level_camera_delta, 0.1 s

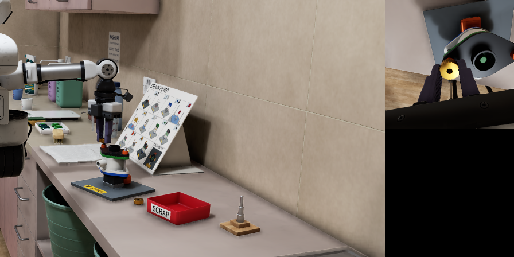R -262 368 1770, 0 100 0, 78 0 -63, 26. Base. Camera 1434, 1 18 98, 100 -6 0

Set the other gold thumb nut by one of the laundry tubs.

R501499501500449499474 B500500500
